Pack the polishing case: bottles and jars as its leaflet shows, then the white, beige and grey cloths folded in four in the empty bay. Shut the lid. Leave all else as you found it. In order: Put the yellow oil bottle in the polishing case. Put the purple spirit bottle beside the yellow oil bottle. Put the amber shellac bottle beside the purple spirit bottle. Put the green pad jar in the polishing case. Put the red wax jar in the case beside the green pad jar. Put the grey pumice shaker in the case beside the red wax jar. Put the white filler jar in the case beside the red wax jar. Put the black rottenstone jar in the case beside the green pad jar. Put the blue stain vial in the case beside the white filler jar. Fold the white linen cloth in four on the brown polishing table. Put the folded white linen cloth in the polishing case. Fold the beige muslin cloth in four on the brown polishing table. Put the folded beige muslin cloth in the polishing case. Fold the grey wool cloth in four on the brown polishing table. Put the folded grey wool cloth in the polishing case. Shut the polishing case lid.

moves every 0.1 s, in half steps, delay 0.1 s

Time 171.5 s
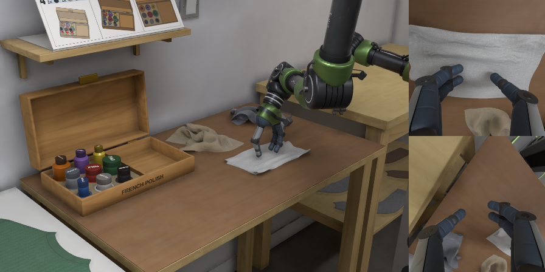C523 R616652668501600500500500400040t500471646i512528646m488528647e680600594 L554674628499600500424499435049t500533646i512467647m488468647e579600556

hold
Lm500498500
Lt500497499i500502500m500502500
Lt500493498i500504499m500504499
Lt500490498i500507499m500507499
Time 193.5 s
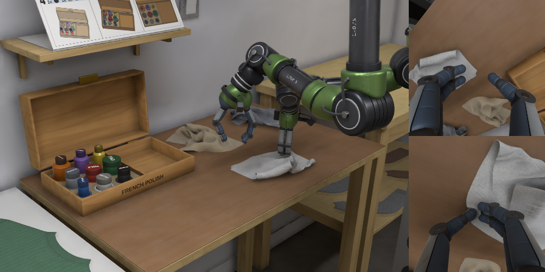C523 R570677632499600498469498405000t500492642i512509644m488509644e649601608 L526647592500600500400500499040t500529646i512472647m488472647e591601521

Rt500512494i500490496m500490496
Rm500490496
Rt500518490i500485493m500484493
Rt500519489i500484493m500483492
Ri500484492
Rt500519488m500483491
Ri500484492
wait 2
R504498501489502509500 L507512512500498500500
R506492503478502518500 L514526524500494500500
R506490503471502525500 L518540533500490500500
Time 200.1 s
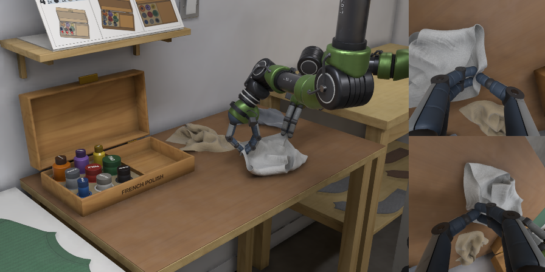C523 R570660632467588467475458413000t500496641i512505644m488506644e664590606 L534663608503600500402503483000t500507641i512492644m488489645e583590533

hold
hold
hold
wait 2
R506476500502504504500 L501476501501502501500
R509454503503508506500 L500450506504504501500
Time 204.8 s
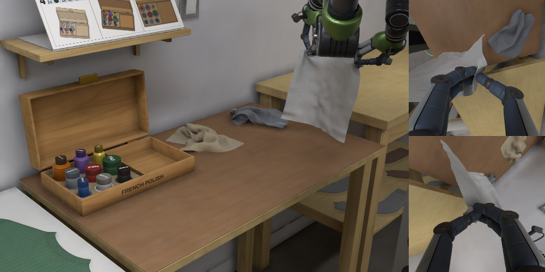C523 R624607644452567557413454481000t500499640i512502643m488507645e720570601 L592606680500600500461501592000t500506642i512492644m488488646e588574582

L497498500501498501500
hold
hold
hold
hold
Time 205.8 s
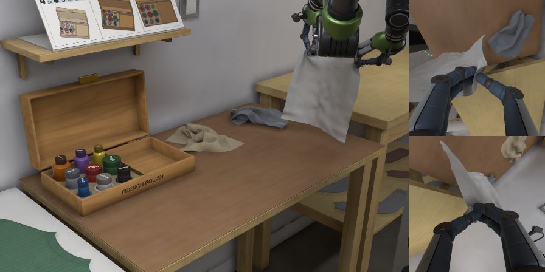C523 R624607644452567557413454481000t500499640i512502643m488507645e720570601 L592606680500600500461500592000t500506642i512492644m488488646e588574582

hold
hold
R498500490 L496500499
R489508482499498501500 L488510489
R479516470497496503500 L479522475
R469526457495496506500 L469536463503496500500
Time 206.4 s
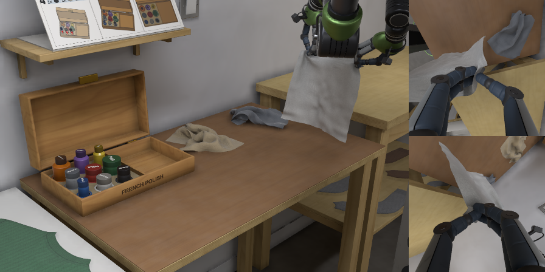C523 R623607644452567557413454481000t500499640i512502643m488507645e720570602 L592607680500600500461500592000t500506642i512492644m488488646e588575581

R461532448492494506500 L462546453
R457540443488494507500 L456552451503494500500
R454544444486494509500 L454554449
R453550445482494511500 L450554451501494501500
R454552446479494511500 L450554454501494501500t500480488
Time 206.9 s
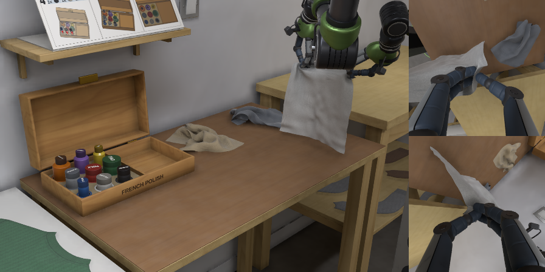C523 R615614635447567552416448481000t500499640i512502643m488507645e716573610 L585616671500600500459500591000t500506642i512492644m488488646e585580571

R453554448476494511500 L450556454501494501500
R453556448476494511500 L450556454501494501500
R453556448476492511500 L450556454501494501500
R453556448478492512500 L447554454500492500500
R453556448476494511500 L449554455
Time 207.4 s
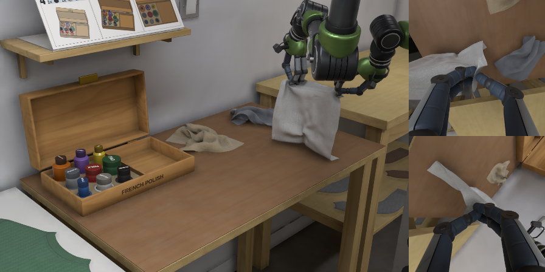C523 R605625625440569540421440487000t500499640i512502643m488507645e710576611 L575628661500600500456499590000t500506642i512492644m488488646e582584560

R450556448478494509500 L448554456501492501500
R450554448478496506500 L448554456
R449554449477496504500 L448552456501494501500
R450554451476498502500 L448552456503494500500
R450554451477498501500 L448550459503494500500
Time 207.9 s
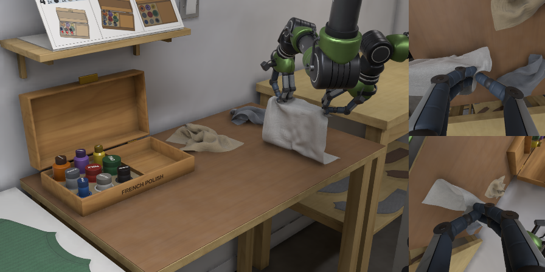C523 R595637616435571528425434494000t500499640i512502643m488507645e703580611 L565639652500600500452500588000t500506642i512492644m488487646e581586550

R449554449477498501500 L448552459501494501500
R449554449477498501500 L448552459501494501500
R450552451477498501500 L449550461501494501500
R453548453479498502500 L452546463501494501500
R459542459482498502500 L458540469501494501500
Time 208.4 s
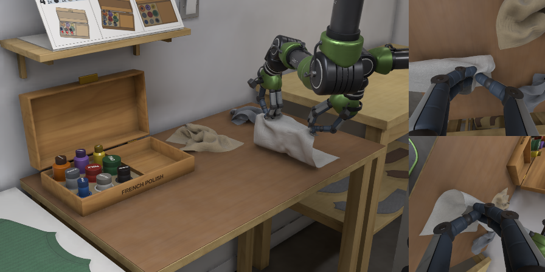C523 R584648607434573517426433504000t500499640i512502643m488507645e692584609 L554650643500600500449500586000t500506642i512492644m488487646e580587544

R468534464486498500500 L465532476
R482522475489498500500 L478520485
hold
Li500518491
R501500493
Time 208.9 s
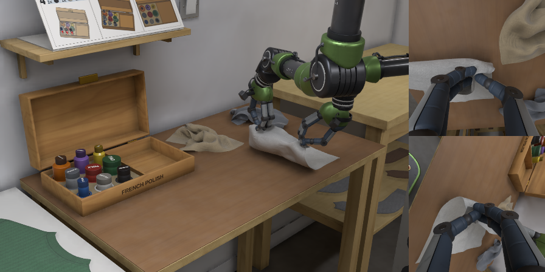C523 R578655601434574510427433510000t500499640i512502643m488507645e686585608 L548657638500600500447500585000t500505641i512491644m488487646e580587541

hold
hold
R511506505498498496500 L506502514503500500500
R525512518498500493500 L516508524503504500500
R541518533497500489500 L527516536501508501500
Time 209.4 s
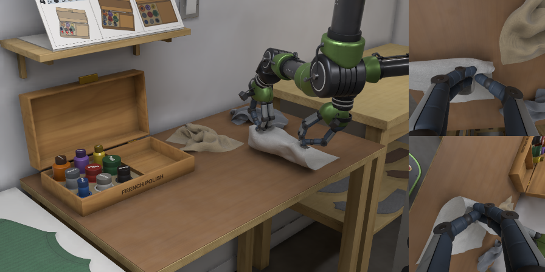C523 R578655602434575510426434511000t500499640i512502643m488507645e686585608 L548657638500600500447500585000t500505641i512491644m488487646e580587541

R548522542497502489500 L534520540501510501500
R553526546497502486500 L535524544501510501500
R554528548497502486500 L538526544503510500500
R554530548497504483500 L537526543503510500500
R554532548498504482500 L535528541503510500500
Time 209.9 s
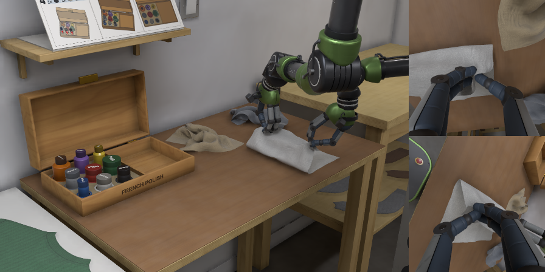C523 R588660612441581509421441513000t500499640i512502643m488507645e690584605 L556662646500600500454500589000t500505641i512491644m488487646e579586547

R550534546499506480500 L535528541501510501500
R550536546498508479500 L535530538501512501500
R548538545498508479500 L532530539503512500500
R548536542498508479500 L532530536503510500500
R544532535498506482500 L528526532501508499500
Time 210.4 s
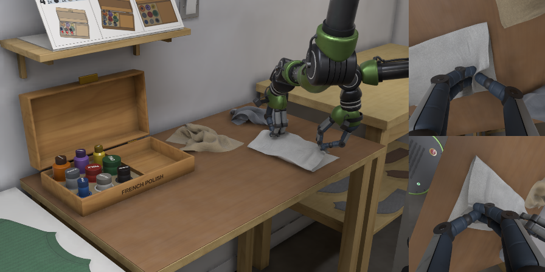C523 R598668622454588511414452518000t500499640i512502643m488507645e689584601 L563669654500600500461499592000t500505641i512491645m488487646e579585556

R536526528498506485500 L522522526500506500500
R523516516
R513508507500502494500 L505504510501502501500
L502500504
hold
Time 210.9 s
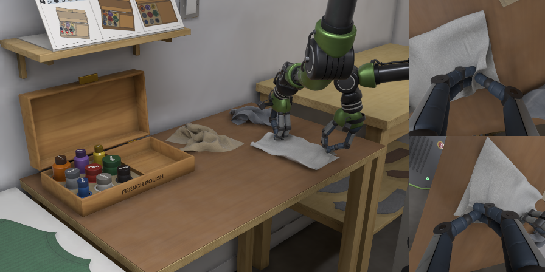C523 R603672628461591512411459521000t500499640i512502643m488507645e687585599 L566673658500600500465500594000t500505641i512491645m488487646e580583562

hold
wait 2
R506504497497500492500 L500502506494502497500
R508508500494500486500 L500508508489502495500
R510512501494500486500 L502510510489502495500
R513514501i500486493m500480490 L502512510493500496500t500484491i500517492m500521490
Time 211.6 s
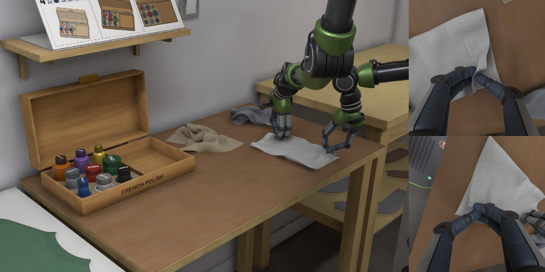C523 R604672628464593511410462521000t500499640i512502643m488507645e685585599 L567674658501600497466503594000t500505641i512491645m488487646e579582564

R511510500t500511494i500491496m500485493 L499506510t500487493i500514494m500518492
R513504495t500497502i500503501m500497499 L497502509t500488494i500513494m500517493
R511502494t500487505i500511503m500506501 L497498509t500493497i500509496m500513495
R507498496t500487505 L497498506t500505502i500500499m500501499
R503498497t500486504i500511502m500510502 L499500504t500513504i500493501m500494501
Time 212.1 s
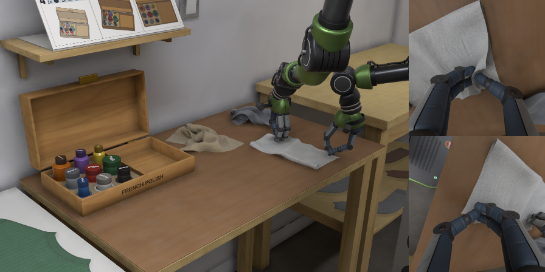C523 R606674628468594509408466522000t500496642i512506645m488506645e684585599 L567675660503600494466507594000t500505641i512490645m488489646e579581569

R503498497t500494501i500505501m500505501 L497500506t500513504m500493501
R506500497t500493500i500507500m500507500 L499500504t500514503i500489501m500489501
R506500497t500497500i500504500m500504500 L499498504t500506501i500495500m500494500
R507498496t500493500i500507500m500507500 L499498504t500507500i500493500m500493500
R507498496t500496500i500504500m500504500 L499498504t500505500
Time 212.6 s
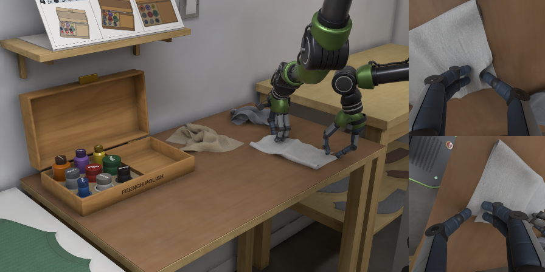C523 R607674628468594509408466522020t500481646i512518646m488518646e685585599 L567675661503600494466507594023t500521645i512481646m488480646e579580571

R507498496t500493500i500507500m500507500 L497498506t500507500i500493500m500493500
R506498497
R506498497t500495500 L497498503
R506494497500498500500t500495500i500503500m500503500 L497496503t500503500i500496500m500496500
R507474498500488497500t500495500 L496474504
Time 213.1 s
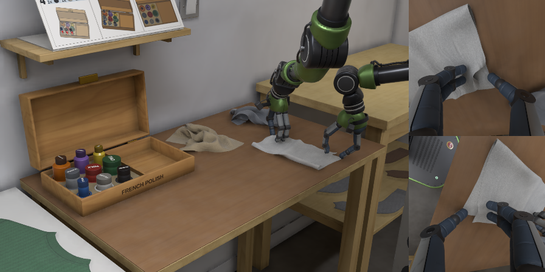C523 R608674628468594509408466522034t500474645i512525647m488525647e686585599 L566675663503600494466507594038t500528645i512473646m488473646e578579573

R507452501501478496500t500495500i500503500m500503500 L496452502t500503500i500496500m500497500
R507442510504466493500t500498500 L493440493
R506446517504458493500t500499500i500503500m500503500 L492442482501498501500t500503500m500498500
R505460521505454491500 L489456473501494501500t500502500
R502472524507454493500t500499500i500502500m500502500 L488468469503492500500t500502500i500498500m500498500
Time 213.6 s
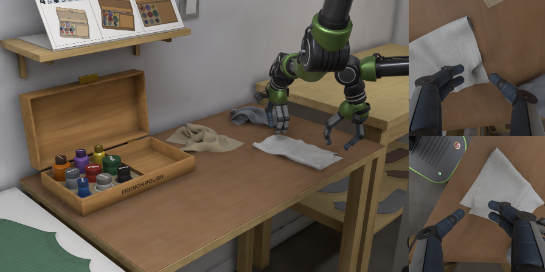C523 R610666629469595505405469506043t500469645i512529647m488529647e688584598 L565667662502600494465506594046t500532645i512469646m488469646e578581568

R502480524508452494500 L486480468503492500500
R501484525508452494500t500498500i500503500m500502500 L488484466503494500500t500502500i500498500m500498500
R501486525508452494500t500498500i500502500m500502500 L488486466503494503500
R501488523507456496500 L490486466503492503500
R501492517506468497500 L492490476
